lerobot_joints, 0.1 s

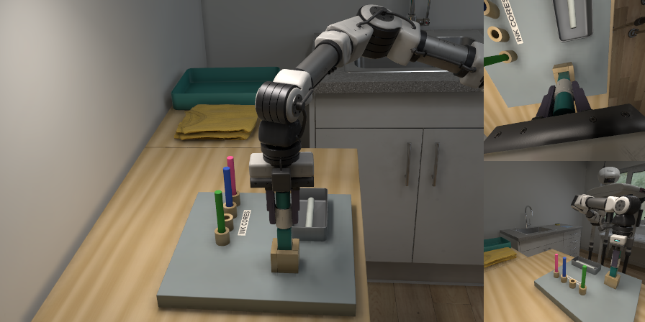R joints -11 112 -104 77 -65 83 154, 632 454 143, 0 0 -100, -94 -35 0, 30. Torso joints 638. Base. Camera 282 1298 727, 40 -79 -45, -90 -42 -6
{"j1.pos": -11.4, "j2.pos": 112.2, "j3.pos": -103.5, "j4.pos": 76.8, "j5.pos": -64.8, "j6.pos": 82.9, "j7.pos": 153.6, "grip.pos": 27, "t1.pos": 637.9, "forward.pos": 0.0, "left.pos": 0.0, "turn_left.pos": 0.0}

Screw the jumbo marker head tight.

{"j1.pos": -11.7, "j2.pos": 112.8, "j3.pos": -104.3, "j4.pos": 76.8, "j5.pos": -64.5, "j6.pos": 82.6, "j7.pos": 159.0, "grip.pos": 37, "t1.pos": 637.9, "forward.pos": -0.1, "left.pos": -0.1, "turn_left.pos": 0.0}
